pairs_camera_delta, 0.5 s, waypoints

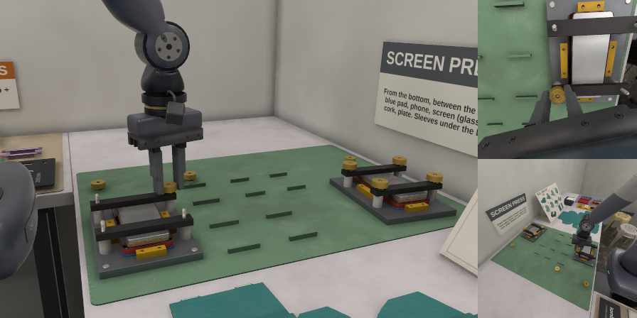R -117 42 704, 0 95 31, -80 18 -57, 26. Base. Camera 320, 1 -95 -31

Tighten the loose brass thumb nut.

position x=+0 y=+0 z=+1 rotation rx=+0.0 ry=+23.2 rz=+7.6 grip=-4 | base forward=+0 left=+0 turn_left=+0.0
